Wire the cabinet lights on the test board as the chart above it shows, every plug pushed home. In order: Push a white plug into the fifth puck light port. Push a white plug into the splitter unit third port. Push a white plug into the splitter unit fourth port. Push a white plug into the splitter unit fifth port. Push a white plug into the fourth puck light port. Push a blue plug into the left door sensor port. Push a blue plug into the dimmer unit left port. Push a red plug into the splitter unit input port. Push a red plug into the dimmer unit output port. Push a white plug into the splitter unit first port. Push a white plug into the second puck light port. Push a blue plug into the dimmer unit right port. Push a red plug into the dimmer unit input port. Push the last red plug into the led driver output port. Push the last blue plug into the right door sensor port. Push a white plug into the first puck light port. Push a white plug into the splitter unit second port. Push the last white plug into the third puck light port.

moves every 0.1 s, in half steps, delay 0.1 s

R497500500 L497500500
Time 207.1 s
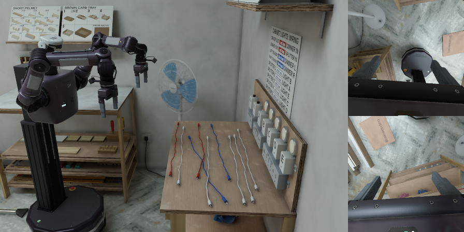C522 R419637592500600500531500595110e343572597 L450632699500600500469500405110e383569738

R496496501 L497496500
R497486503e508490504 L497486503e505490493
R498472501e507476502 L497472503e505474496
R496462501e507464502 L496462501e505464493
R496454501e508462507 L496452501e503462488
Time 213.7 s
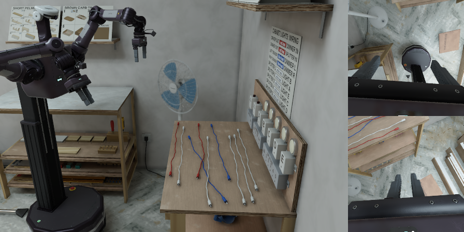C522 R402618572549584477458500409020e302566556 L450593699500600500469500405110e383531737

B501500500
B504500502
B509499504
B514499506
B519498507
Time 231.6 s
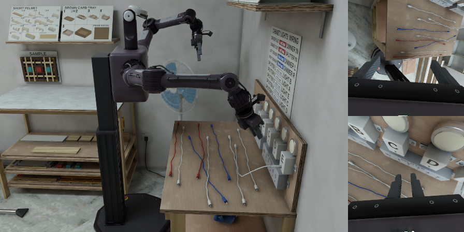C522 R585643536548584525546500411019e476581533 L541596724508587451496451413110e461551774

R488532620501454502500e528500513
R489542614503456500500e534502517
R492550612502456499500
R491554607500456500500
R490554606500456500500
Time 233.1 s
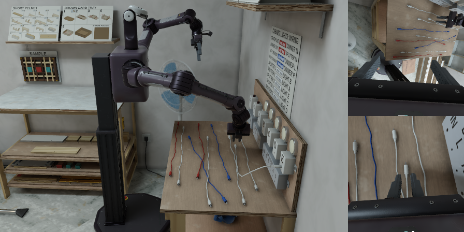C522 R580684604508584554599500485019e505590553 L541596724508587451496451413110e461552775

hold
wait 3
R497498497
hold
hold
hold
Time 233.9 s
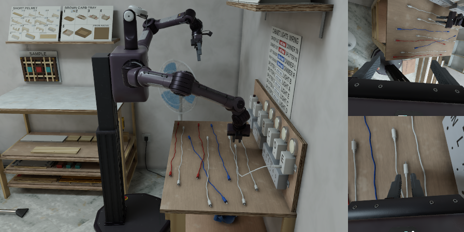C522 R580684604508584554599500485019e505590553 L541596724508587451496451413110e461552774

R500520513500502500500
R503540526500504500500
R503544529
R503536526
R501526520
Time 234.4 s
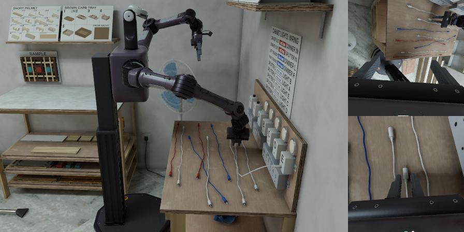C522 R581692609509584554599501483019e507595556 L541596725508587451496451413110e461552774

R499518511
R498508507
hold
hold
hold
R497500500500500500481
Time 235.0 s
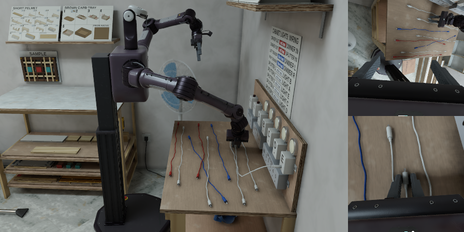C522 R581696611509584553599500483020e509597558 L541596724508587451495451413110e461552774

hold
hold
hold
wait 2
R497496500
R497476493
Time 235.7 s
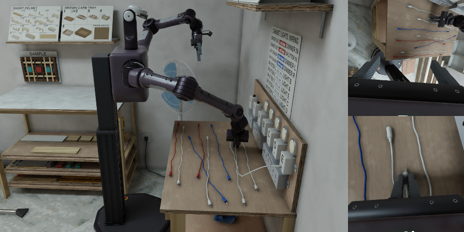C522 R581696612509584553599500483010e509597558 L541596725508587451496451413110e461552774

R497448487
R497422480500508500500
R496406473500516500500
R497396461500528500500e458454457
R501394450501540502500e450460453
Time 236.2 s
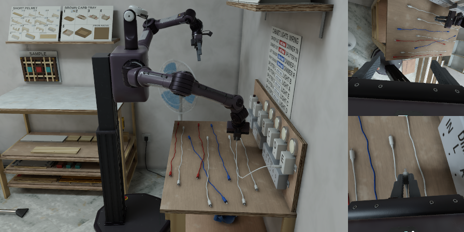C522 R581680607513584553597500477010e503589551 L541596725508587451496451413110e461552775

R503406431501546502500e445474454
R504424412500546500500e445482460
R506442398500544500500
R505452388500544500500
R506456385500544500500
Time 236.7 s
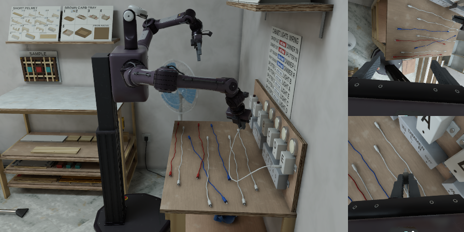C522 R583657586533584543579500439010e486582538 L541596724508587451496451413110e461552774

R503460385500544500500
R504462384498546501500
R504470384498546501500
R504488387499548498500
R503514392499550498500
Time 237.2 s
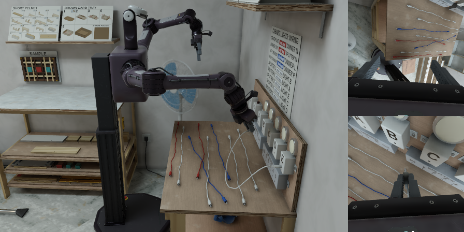C522 R584646553548584525546501411010e476583532 L541596724508587451495451413110e461552774

R502552409498550501500e499510498
R503582431498548501500e510512502
R504598451499542498500e517518505
R505600468499536498500e525520508
R509586483499522498500e534518514
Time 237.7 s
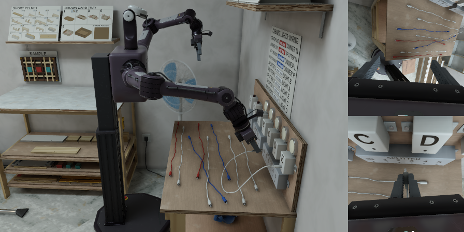C522 R586663530554584501502500400010e475587532 L541596724508587451496451413110e461551774

R513570494
R514552502
R510536502
R505518503
hold
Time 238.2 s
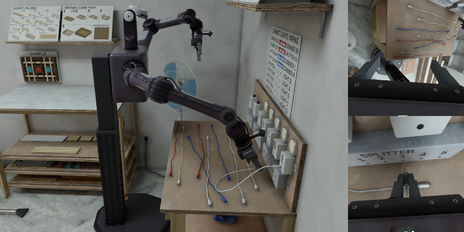C522 R590681527554584495492500400010e482592535 L541596724508587451496451413110e461552774

hold
hold
hold
hold
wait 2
R511496504
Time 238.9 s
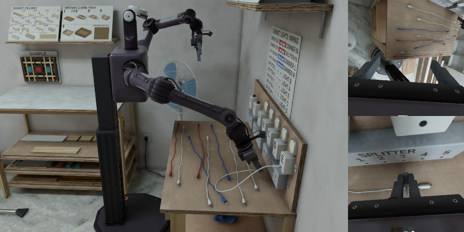C522 R590682527554584496492500400010e483592535 L541596724508587451496451413110e461552774

R525496506
R524496504
R517496502
R513496500
R514494502
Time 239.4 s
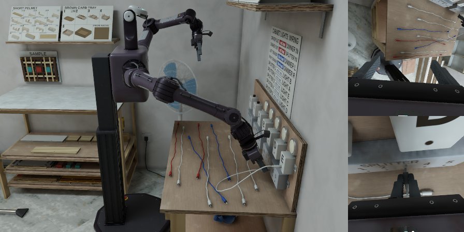C522 R595682527554584496492500400010e488593538 L541596724508587451496451413110e461552774

R520494499
R526494500
R523494500
R516494500
R504494502
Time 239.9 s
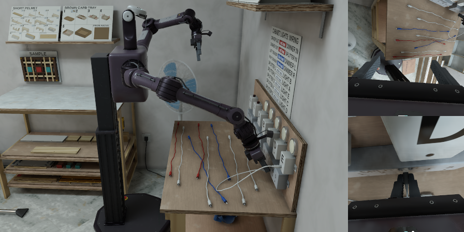C522 R597682527552585496492500400010e492593541 L541596724508587451495451413110e461551774

R497496503
R495496504
hold
hold
R497494505502500499510
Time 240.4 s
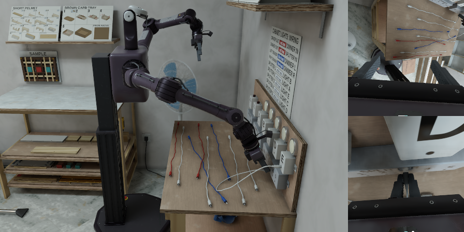C522 R597682527554584495492500400010e490593539 L541596724508587451496451413110e461552774

hold
hold
hold
hold
R496496501
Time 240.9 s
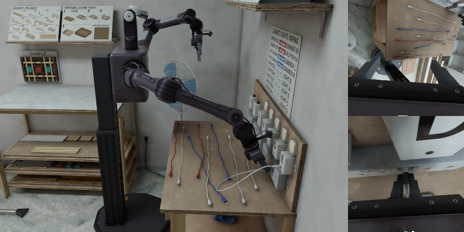C522 R597682528554584496492500400019e490593539 L541596724508587451496451413110e461552774

R490486500
R476466502
R468438508500494500500
R469414519500482500500
R477396532500472500500
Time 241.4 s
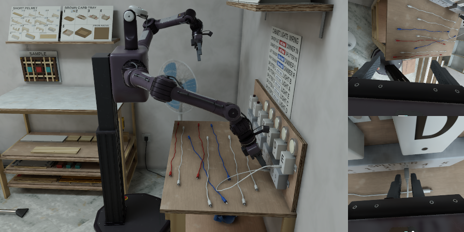C522 R593674528554584497493500400020e483590536 L541596724508587451496451413110e461552774

R485388542498462501500
R492398563498454501500e501464504
R490424587500448500500
R488460607500448500500
R485500619501450502500
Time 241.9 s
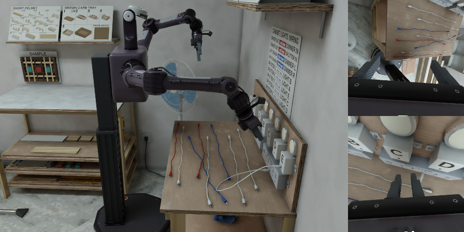C522 R589648543552584517531500405020e477582533 L541596724508587451496451413110e461552774

R482526625501452502500
R482536622500454500500
R484538621500456500500e542496523
R482540622500456500500e544494526
R481538620502456499500
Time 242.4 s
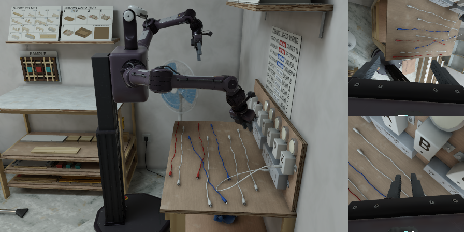C522 R585654577539584538570500428020e484582537 L541596724508587451496451413110e461551774

R483540619502456499500
R483540619500458500500
R483540616500458500500
R482540615500456500500
R482542612500458500500
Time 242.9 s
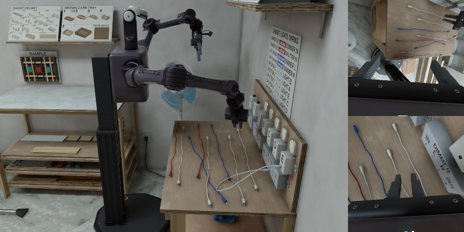C522 R581666610520584550593500463020e499583547 L541596724508587451496451413110e461552774

R485546594502466499500
R490554562502480499500
R494554531500490500500
R496544511
R497528503
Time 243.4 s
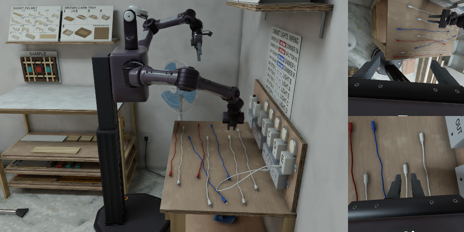C522 R578680632506584554599500490020e511589561 L541596725508587451496451413110e461552774

R499512498
hold
R497498500
hold
R498510507
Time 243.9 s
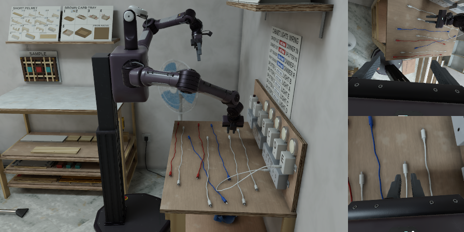C522 R578684632506584554599500490020e512591563 L541596725508587451496451413110e461552774

R498530520
R498542527
R501540527
R500532523
R498522514
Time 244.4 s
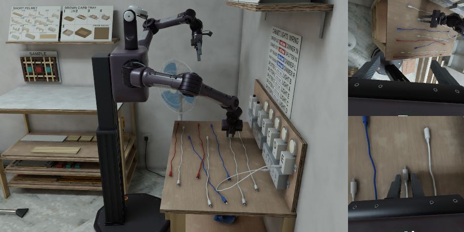C522 R578693639505584554599500490020e514596567 L541596725508587451496451413110e461552774

R498512507
hold
R497500500
hold
hold
R497500500500500500480
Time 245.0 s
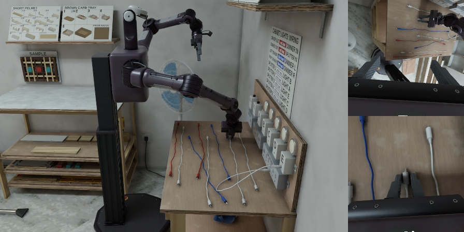C522 R578696640506584554599500490020e515598570 L541596725508587451495451413110e461552774

hold
hold
hold
hold
hold
R499488496
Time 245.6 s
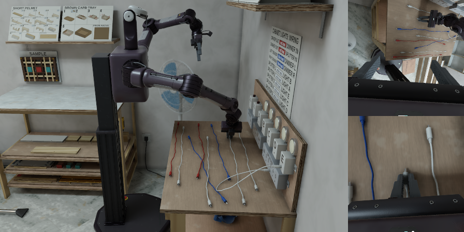C522 R578696640506584554599500490010e515598570 L541596725508587451496451413110e461552774

R497464490
R497436484500504500500
R497416474500508500500e485452468
R497402467500516500500e475448459
R499394460501526502500e467452455
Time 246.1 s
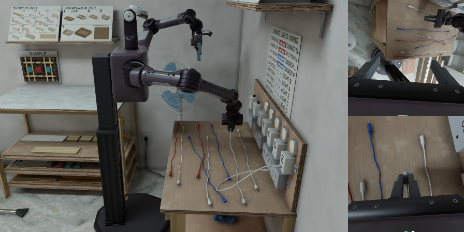C522 R578680636509584553599500485010e512591564 L541596725508587451496451413110e461552775

R502400445501534502500
R504414422500536500500
R505436404500536500500
R506454393500536500500
R504468387500534500500
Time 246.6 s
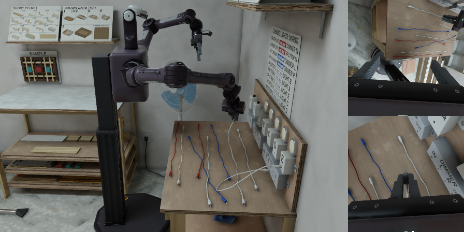C522 R580657616526584548588500453010e498581548 L541596725508587451495451413110e461552775

R504474384500534500500
R506474383500534500500
R503476382500534500500
R503476382500534500500e461496480
R504476384498534501500e466496483
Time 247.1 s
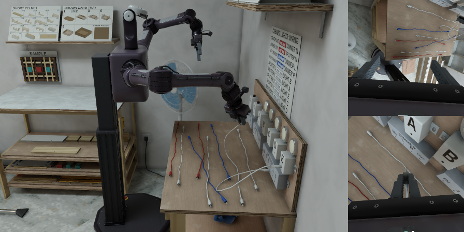C522 R582650583540584538568500427010e483582536 L541596724508587451496451413110e461552775

R506474383498534501500
R504476384500534500500
R503478382499534498500
R505482381497534500500
R503498382498536501500
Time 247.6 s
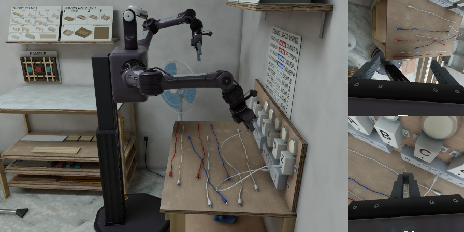C522 R583644549550584522541500409010e474583532 L541596724508587451496451413110e461552774

R504518387500538500500
R504548399499540498500
R502578422499540498500e510514502
R501596443499536498500e517516505
R503600462499530498500e525518508
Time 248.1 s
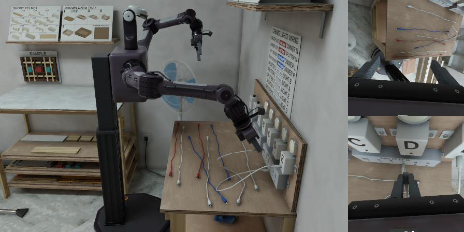C522 R585657522554584503505501400010e473586531 L541596724508587451496451413110e461552774

R507592477499522498500
R514574492499510498500
R516558500
R514544504
R507526505
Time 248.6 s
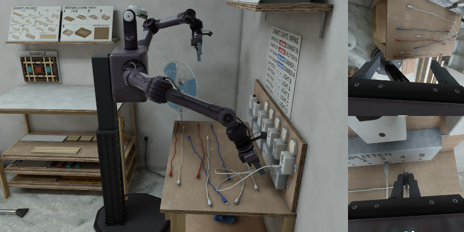C522 R588679516554584495492500400010e481591534 L541596724508587451496451413110e461552774

R501508504
hold
hold
hold
R498498501
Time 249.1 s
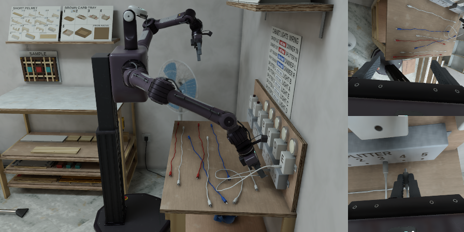C522 R589682517554584495492500400010e483593535 L541596724508587451495451413110e461552774

hold
hold
hold
hold
hold
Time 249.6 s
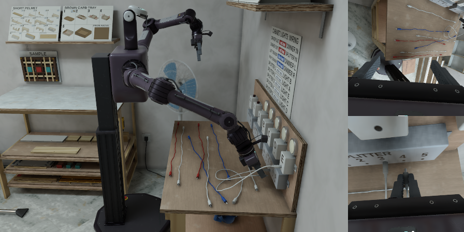C522 R589682517554584496492500400010e483593535 L541596724508587451496451413110e461552774

hold
hold
hold
R500498503
R512496503
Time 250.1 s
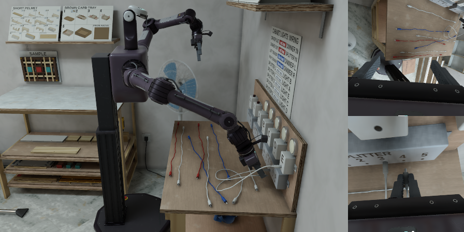C522 R589682517554584495492500400010e483593535 L541596724508587451496451413110e461552774

R522496502
R521496504
R514498502
R513496500
R514494499
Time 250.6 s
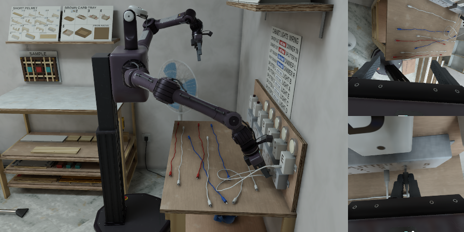C522 R594682517554584496492500400010e488593538 L541596724508587451496451413110e461552774

R520494499
R524494498
R522494498
R514494499
R503494500
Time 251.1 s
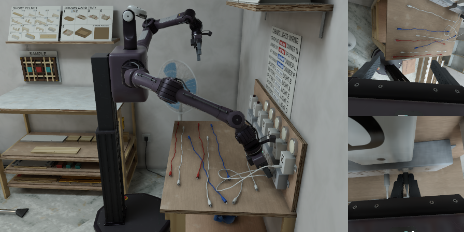C522 R596682517553585496492500400010e492594542 L541596724508587451495451413110e461551774

R496494501
R494494502
hold
hold
hold
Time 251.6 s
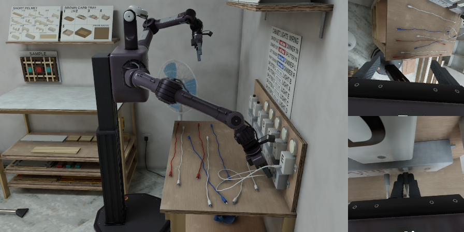C522 R596682517554584495492500400010e490594540 L541596724508587451496451413110e461552774

R497494503500500500519
hold
hold
hold
hold
hold
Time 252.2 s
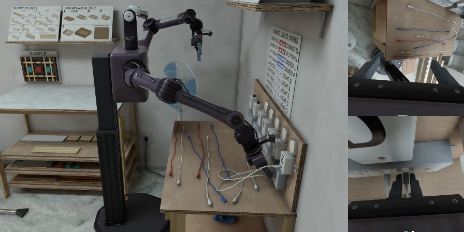C522 R596681517554584496492500400023e490594540 L541596724508587451496451413110e461552774

R493496501
R484478503
R474454506
R468428515500494500500
R470408524500488500500
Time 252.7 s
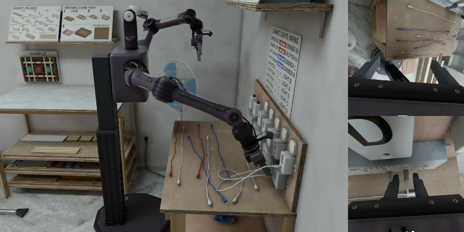C522 R593676517554584495492500400029e486591537 L541596724508587451496451413110e461552774

R483396534500482500500
R493394546500474500500
R499404570501470502500
R500424590501470502500e509468508
R502456608500470500500
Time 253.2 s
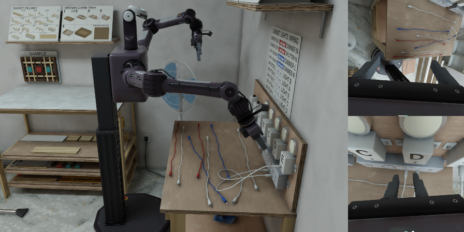C522 R589650528554584506511500401029e477584533 L541596724508587451496451413110e461552774

R504486620500472500500
R503510623501472502500
R504522620500472500500
R503528618500474500500
R503530618500474500500
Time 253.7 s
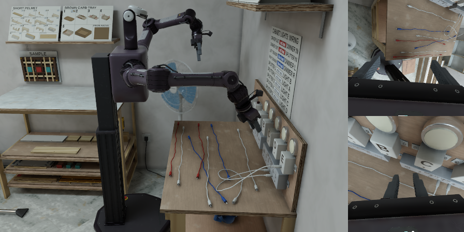C522 R591647560550584520538500407029e481581536 L541596724508587451496451413110e461552774

R500530618500474500500e547496529
R500530618502474499500e546492532
R498528617502474499500e549500535
R498530617500474500500
R501530617500474500500
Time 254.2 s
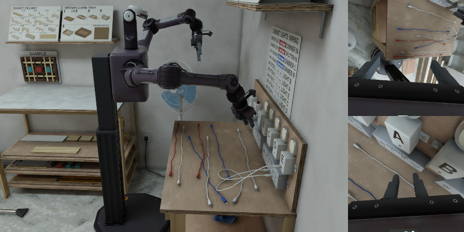C522 R592656593544584532560500420029e493580543 L541596724508587451496451413110e461552774

R500530615502474499500
R497530615500474500500
R497528615500476500500
R496530616502474499500
R496530613502474499500e549516574
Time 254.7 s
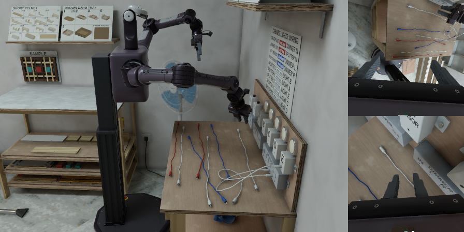C522 R592665626534584542578500437029e507583557 L541596724508587451496451413110e461552774

R498532609500476500500e548512585
R497536602500478500500e541520583
R498542571502484499500
R502548537502492499500
R506546513
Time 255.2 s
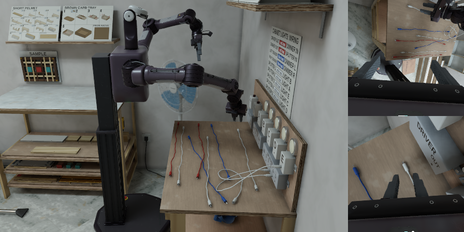C522 R592676654524584549589500455029e518589577 L541596725508587451496451413110e461552774

R505536503
R503518497
R499504498
hold
hold
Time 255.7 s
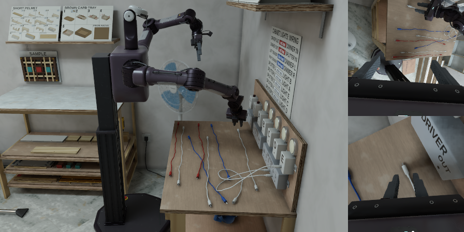C522 R594684657524584549590500456029e520594582 L541596725508587451495451413110e461552775

hold
hold
R498498494
R498498491
hold
hold
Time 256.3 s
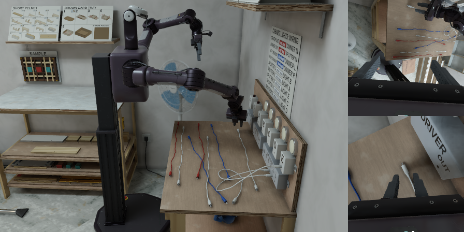C522 R594684656524584549590500456029e520594581 L541596725508587451496451413110e461552775

hold
R503520513500498500500
R507542528500496500500
R508546529
R509536524
